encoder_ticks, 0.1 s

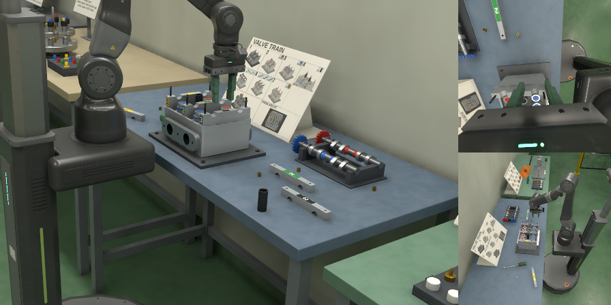R joints 21 17 110 1 53 70, 354 -178 210, 1 1 -100, -100 2 -1, 42. Torso joints 545. Base. Camera -647 -1530 695, 57 74 -36, 81 -59 5
2283,2244,3298,2057,2647,2844,42,545,0,0,2048

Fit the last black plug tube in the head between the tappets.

2380,2276,3272,2049,2642,2751,42,545,0,0,2048
